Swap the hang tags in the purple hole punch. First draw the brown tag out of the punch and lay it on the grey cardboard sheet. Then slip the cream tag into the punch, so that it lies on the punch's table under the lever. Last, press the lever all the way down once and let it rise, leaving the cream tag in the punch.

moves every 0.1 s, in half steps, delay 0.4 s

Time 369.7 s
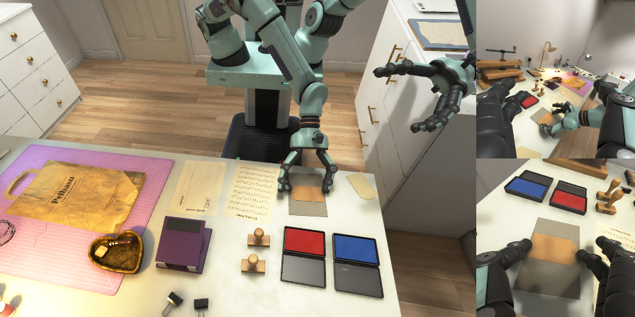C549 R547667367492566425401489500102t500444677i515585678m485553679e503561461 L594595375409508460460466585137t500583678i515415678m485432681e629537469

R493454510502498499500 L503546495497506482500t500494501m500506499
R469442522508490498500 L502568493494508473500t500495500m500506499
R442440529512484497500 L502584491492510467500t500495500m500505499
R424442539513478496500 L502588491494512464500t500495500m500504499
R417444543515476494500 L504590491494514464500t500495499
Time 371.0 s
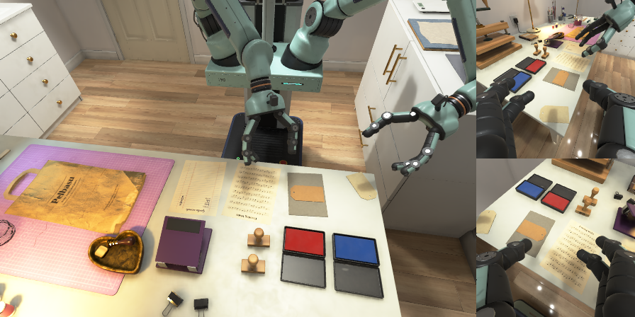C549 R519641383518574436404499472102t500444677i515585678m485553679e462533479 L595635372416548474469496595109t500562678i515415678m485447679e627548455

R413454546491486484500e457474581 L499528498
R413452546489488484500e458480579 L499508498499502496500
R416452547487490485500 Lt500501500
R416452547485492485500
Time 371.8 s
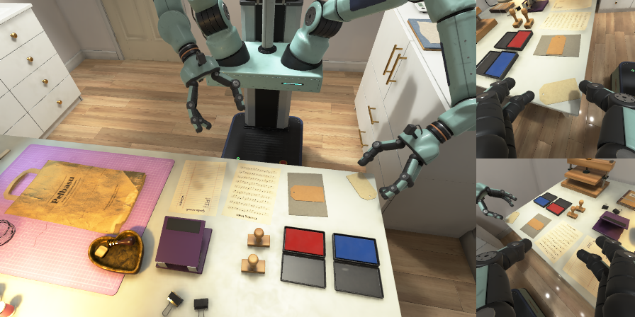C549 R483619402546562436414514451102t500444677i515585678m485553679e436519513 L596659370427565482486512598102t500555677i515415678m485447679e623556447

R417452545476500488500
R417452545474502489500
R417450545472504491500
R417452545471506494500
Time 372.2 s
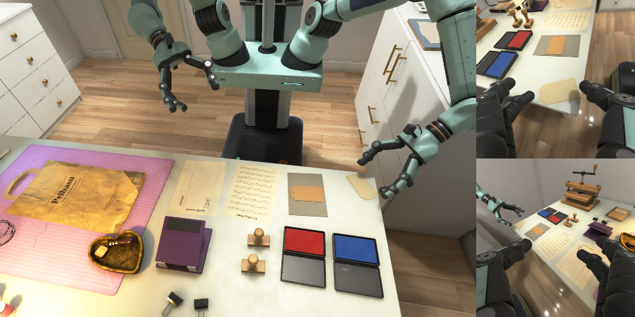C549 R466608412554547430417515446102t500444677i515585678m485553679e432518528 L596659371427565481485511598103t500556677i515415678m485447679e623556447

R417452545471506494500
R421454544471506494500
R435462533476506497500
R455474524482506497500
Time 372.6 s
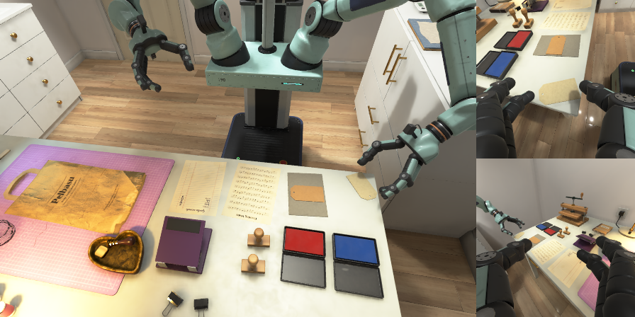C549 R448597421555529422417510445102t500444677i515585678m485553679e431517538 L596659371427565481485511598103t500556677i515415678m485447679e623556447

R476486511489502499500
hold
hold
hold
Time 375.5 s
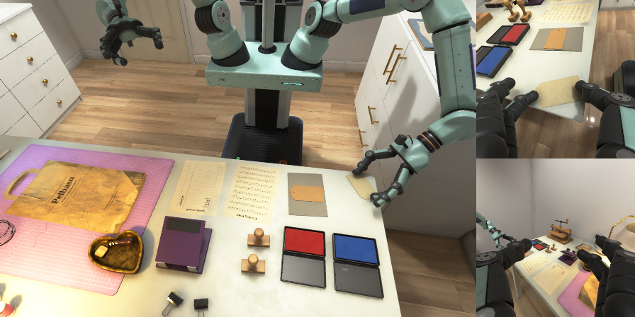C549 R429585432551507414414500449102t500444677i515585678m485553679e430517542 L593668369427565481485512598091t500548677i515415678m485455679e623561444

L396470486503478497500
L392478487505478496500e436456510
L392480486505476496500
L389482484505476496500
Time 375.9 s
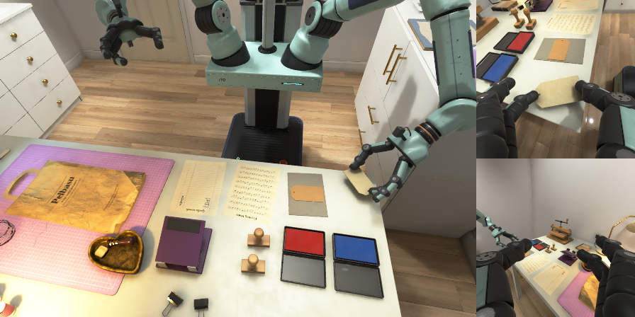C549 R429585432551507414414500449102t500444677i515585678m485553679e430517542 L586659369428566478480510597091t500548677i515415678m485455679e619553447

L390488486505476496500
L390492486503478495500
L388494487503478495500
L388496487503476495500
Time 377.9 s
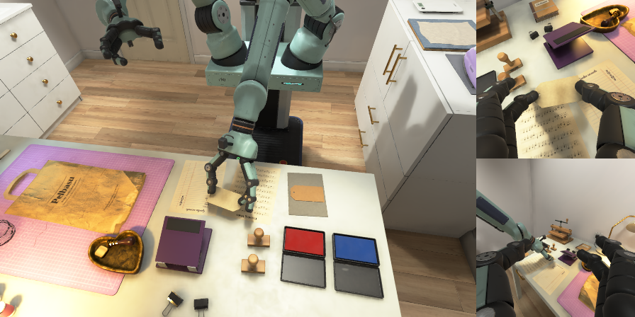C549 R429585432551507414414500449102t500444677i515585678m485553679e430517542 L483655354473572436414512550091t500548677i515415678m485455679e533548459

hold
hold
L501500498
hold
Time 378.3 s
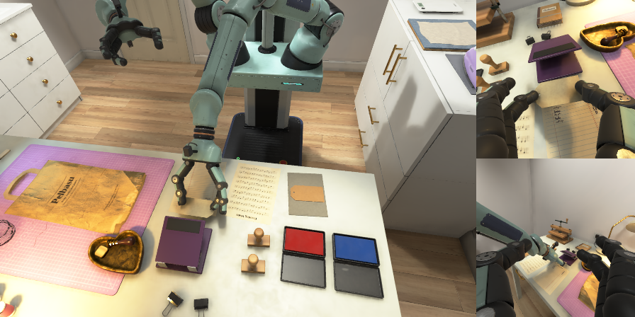C549 R429585432551507414414500449102t500444677i515585678m485553679e430517542 L463659352486567427405512529091t500548677i515415678m485455679e512564466

hold
L501506487
L497512468
L495518456
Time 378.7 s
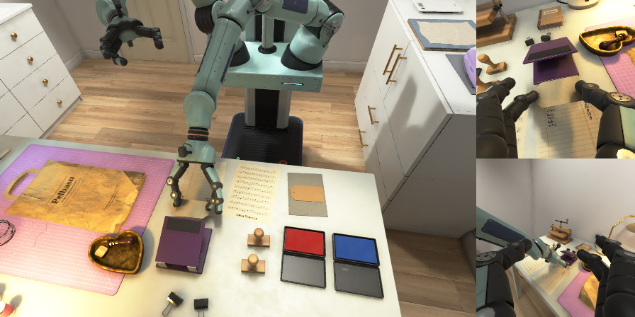C549 R429585432551507414414500449102t500444677i515585678m485553679e430517542 L461659351487566426404511526091t500548677i515415678m485455679e510567467

L496516451500502500500
L495514454
L494510456
L493504462
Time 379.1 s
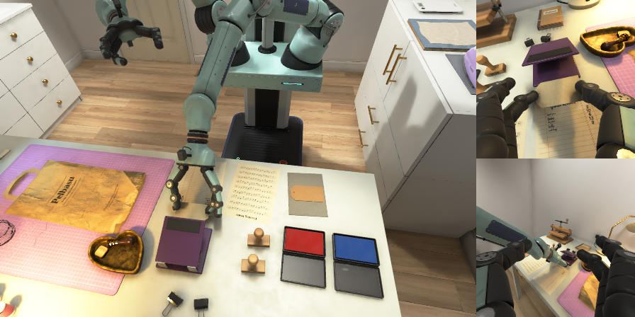C549 R429585432551507414414500449102t500444677i515585678m485553679e430517542 L461661348487566426404511527091t500548677i515415678m485455679e511569464

L494502466
L494502473
L496504478
L497502482
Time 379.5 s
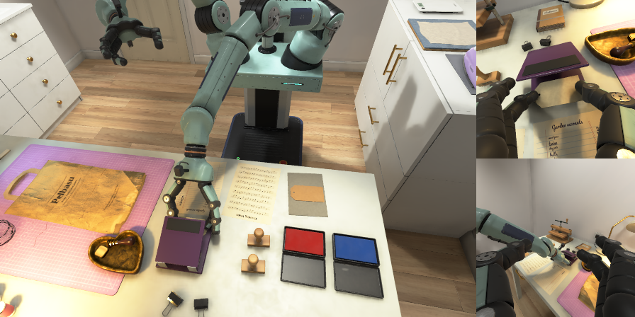C549 R429585432551507414414500449102t500444677i515585678m485553679e430517542 L460664338487566426404512527091t500548677i515415678m485455679e516578453

L497502484
L499502488
hold
hold
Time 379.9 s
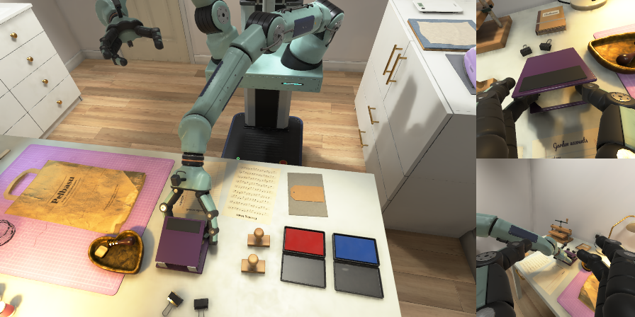C549 R429585432551507414414500449102t500444677i515585678m485553679e430517542 L459664332487566426404512527091t500548677i515415678m485455679e519586448

hold
Lt500512500m500497500
Lt500519499m500495500
Lt500523498m500493500
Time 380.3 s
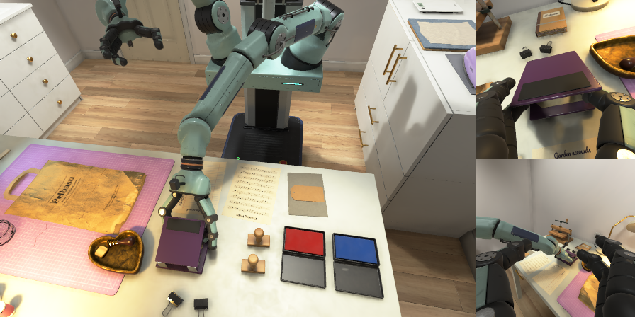C549 R429585432551507414414500449102t500444677i515585678m485553679e430517542 L458665330487566426404511527091t500548677i515415678m485455679e520589446

L500500500t500521497m500497500
Lt500501500m500501500
Lt500488501
Lt500485502
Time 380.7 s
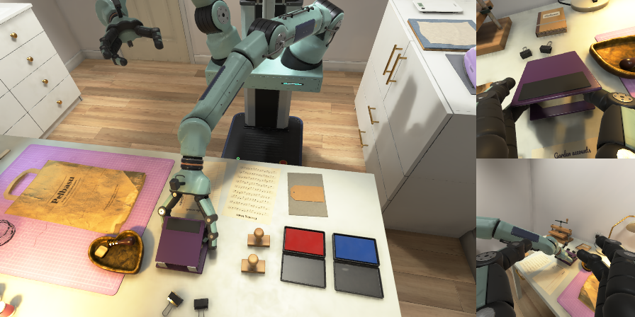C549 R429585432551507414414500449102t500444677i515585678m485553679e430517542 L458665330487566426404511527099t500556677i515415678m485454679e520589447

Lt500490501m500500499
Lt500494500
Lt500491499
Lt500490499
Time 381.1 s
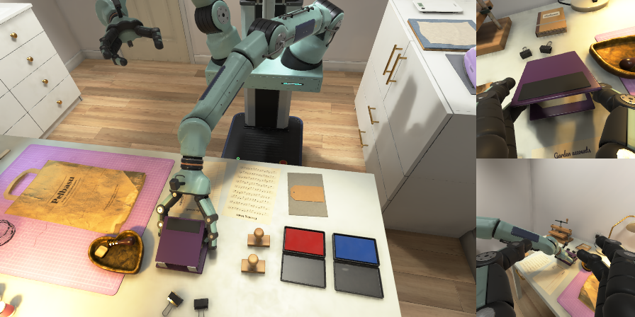C549 R429585432551507414414500449102t500444677i515585678m485553679e430517542 L458665330487566426405511527111t500567676i515415678m485451679e520589447

Lt500488499
Lt500488498
L501500502t500500501
L501496512t500507501
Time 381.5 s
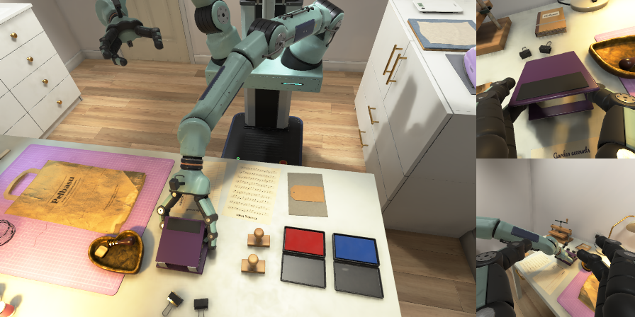C549 R429585432551507414414500449102t500444677i515585678m485553679e430517542 L458665330486566426405511528100t500556676i515415678m485452678e520589447

L503492526t500513501
L505490540t500508500
L509494552t500503500
L512490557
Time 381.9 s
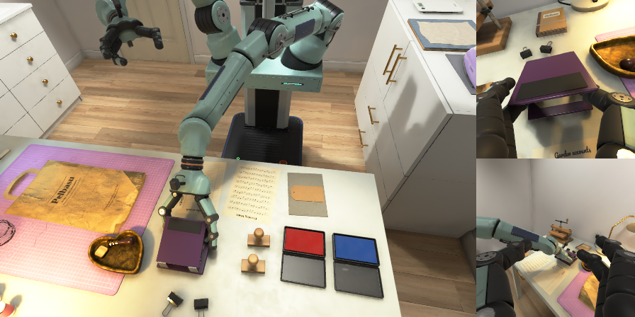C549 R429585432551507414414500449102t500444677i515585678m485553679e430517542 L458665330487566426404511527092t500547676i515415678m485451678e520589447

L512484557
L511478551
L508478541
L504484522
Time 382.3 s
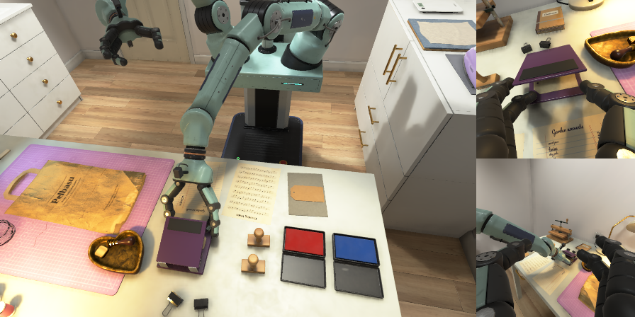C549 R429585432551507414414500449102t500444677i515585678m485553679e430517542 L460663339486566426405511528101t500556676i515415678m485451678e517578453

L502494508
hold
hold
L499476498502502499500t500505500i500501500m500502500
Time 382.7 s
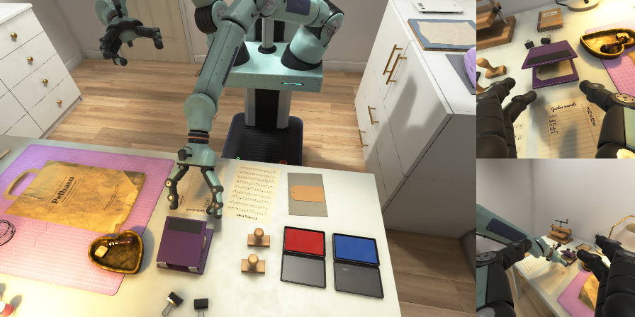C549 R429585432551507414414500449102t500444677i515585678m485553679e430517542 L461659349486565426405511528101t500556676i515415678m485451678e513567463

L500450492505502496500t500501500i500505500m500505500e538472479
L499432484507504496500t500497500i500508500m500509500
L499432473509506495500t500492500i500510500m500511500
L495450454i500510499m500505500
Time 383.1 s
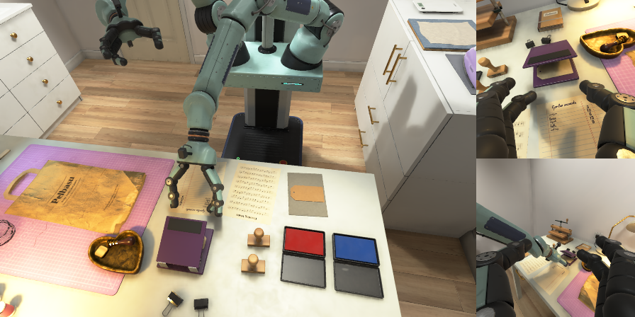C549 R429585432551507414414500449102t500444677i515585678m485553679e430517542 L462658349487566426405512528101t500556676i515415678m485451678e513566464

L490474438504502499500i500510499m500505500
L488500437t500497500i500510500m500504500
L489508441t500495500i500510500e508584454
L491516455t500492500i500511500e504578463
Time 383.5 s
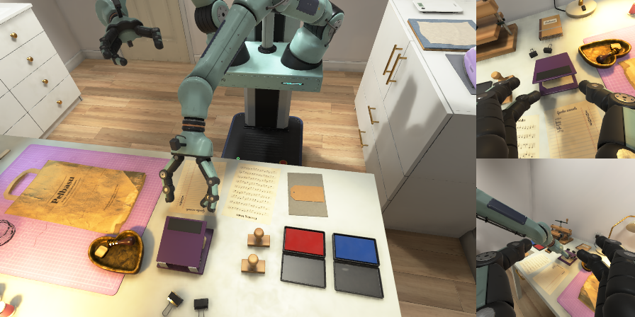C549 R429585432551507414414500449102t500444677i515585678m485553679e429517542 L461644345486570430406513531088t500553676i515425678m485461678e523561457

L498520471t500490500i500512500e502552479
L499522490t500489500i500512500
L499520504t500495500i500511500
L501520510t500496500i500511500
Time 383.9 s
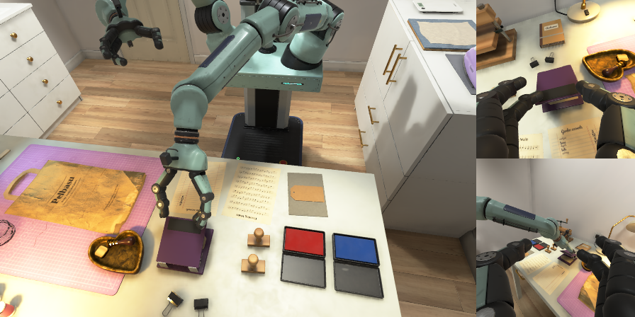C549 R429585432551507414414500449102t500444677i515585678m485553679e430517542 L459644332487571431406513532074t500548676i515438678m485465678e527575446

L503520512i500511500
L503520510i500512500
L501524510t500493499i500504500m500506499
L501526510502500499500t500485497i500507499m500511498
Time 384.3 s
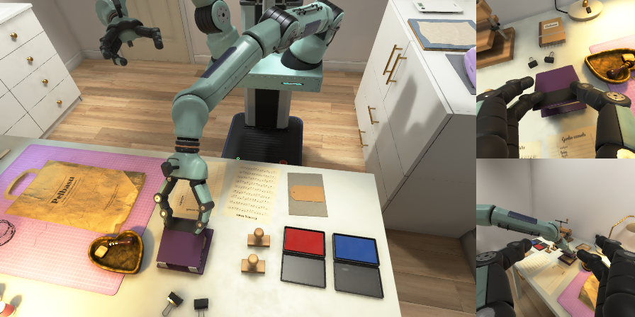C549 R429585432551507414414500449102t500444677i515585678m485553679e430517542 L459649331486571431406513532057t500538676i515452678m485465678e527582443

L501528510t500485496i500507498m500512497
L498530509t500506501i500502500m500499500
L496530507i500499501m500497501
L498530507m500496501
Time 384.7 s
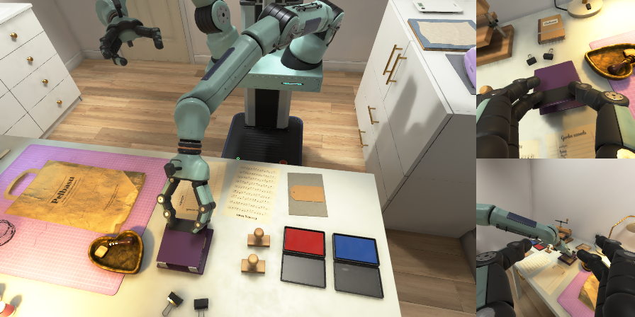C549 R429585432551507414414500449102t500444677i515585678m485553679e430517542 L459652332486570430406513532046t500533676i515463678m485466678e527580444

R499500498 L501530504m500498501
L501530502t500503501m500498501
L501532502t500503501
L501528502t500504501
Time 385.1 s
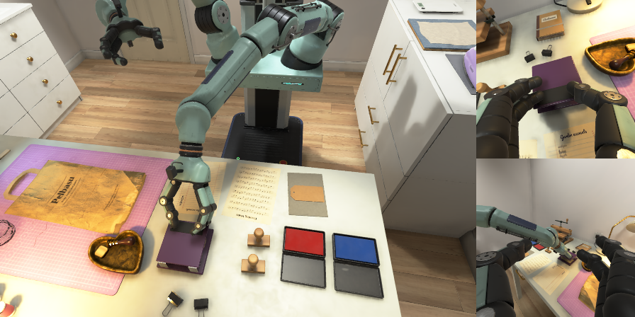C549 R429585432551507414414500449102t500444677i515585678m485553679e430517542 L459655333486570430406514532045t500533676i515466678m485466677e526581444

R499500498
hold
Lt500505501m500499502
hold
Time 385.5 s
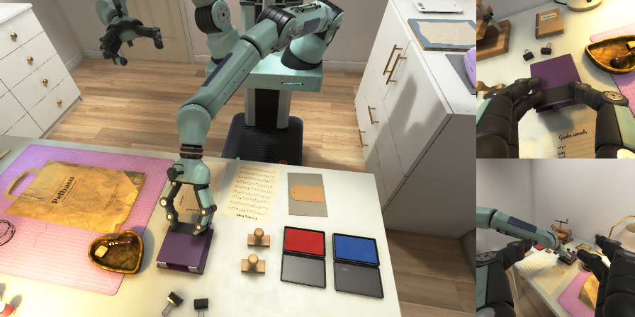C549 R429585432551507414414500449102t500444677i515585678m485553679e429517542 L459657333486570430406514532046t500534676i515465678m485465677e526582444

L500520500t500510501i500497500m500495502
L500508500t500514501i500493500m500490502
L500494500t500518500i500490500m500484501
L501484498t500522500i500489500m500479500
L496480495t500525500i500489500m500483499
L495478491t500525499i500488500m500491499
R500500500 L494474487t500523498i500489500m500495499
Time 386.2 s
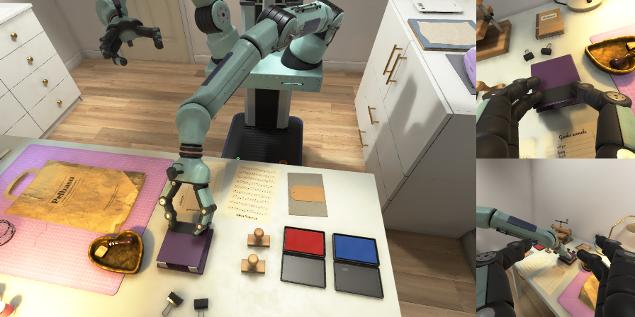C549 R429585432551507414414500449102t500444677i515585678m485553679e430517542 L459656333486570430406513532055t500539676i515461678m485462679e526581444

L495468483t500516498m500498500
L500458494t500497501
L505458524t500488502
L507456546t500487502
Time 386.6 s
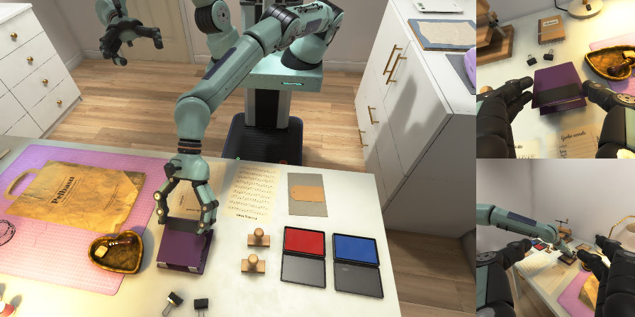C549 R429585432551507414414500449102t500444677i515585678m485553679e430517542 L459650331486571431406512532098t500566676i515447678m485443678e528581443

R501500502 L511454559t500492501e511400538
L514454569t500496500
L515450575
L514450577501500498500
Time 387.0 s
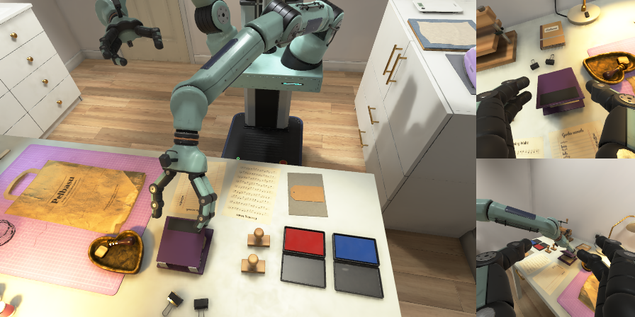C549 R429585432551507414414500449102t500444677i515585678m485553679e430517542 L459642333486571431406513532101t500566676i515442678m485441678e528578444

L513458565
L508470550
L505484526
L500494508
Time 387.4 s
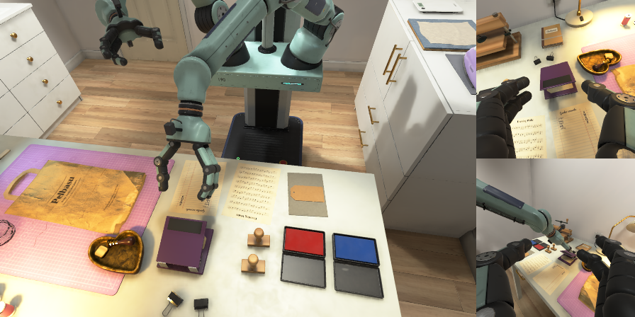C549 R429585432551507414414500449102t500444677i515585678m485553679e429517542 L462632348486570430406513532096t500560677i515442678m485441678e532556453

hold
hold
hold
hold
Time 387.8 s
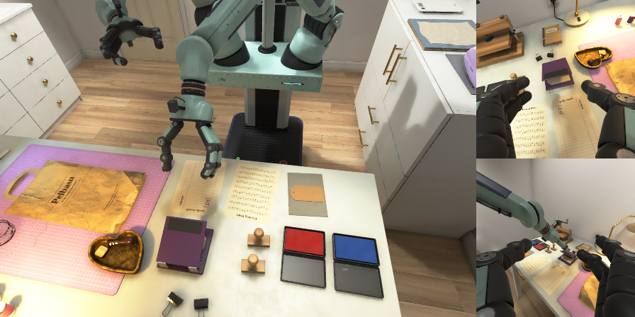C549 R429585432551507414414500449102t500444677i515585678m485553679e430517542 L464626357486571430406514532096t500560676i515442678m485441678e535545461

hold
hold
hold
hold
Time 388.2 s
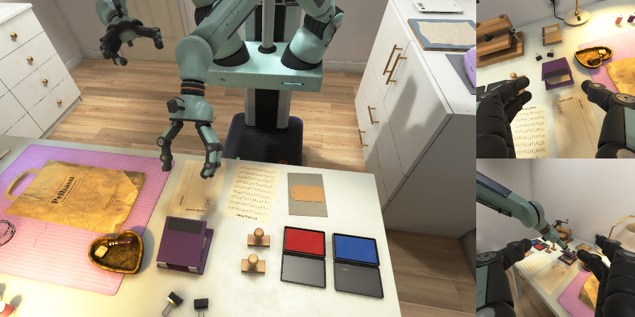C549 R429585432551507414414500449102t500444677i515585678m485553679e430517542 L463626357487571431406514532096t500560676i515442678m485441678e535545460

hold
hold
hold
hold
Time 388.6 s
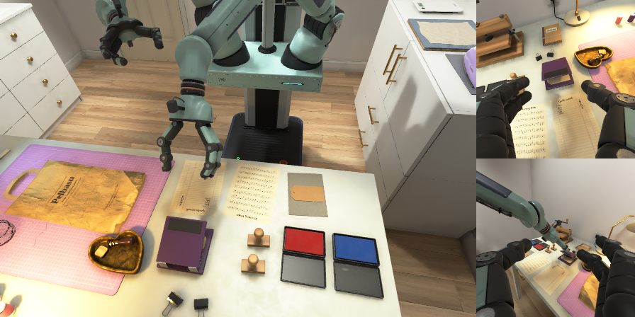C549 R429585432551507414414500449102t500444677i515585678m485553679e430517542 L463626357487571431406514532096t500560676i515442678m485441678e535546460

done
